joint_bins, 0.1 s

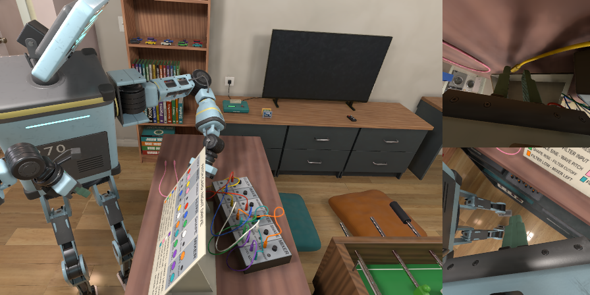R joints 99 31 -78 131 -86 69 -9, 288 9 185, -16 50 -85, 95 30 0, 0. L joints 107 107 -124 122 -59 39 -82, 279 382 21, 28 -63 -73, 92 39 1, 22. Torso joints 470. Base. Camera 1005 -9 781, -68 48 -55, 54 84 7

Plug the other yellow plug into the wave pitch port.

128 128 128 128 128 128 128 1 128 127 127 127 129 127 127 52 128 128 128 128
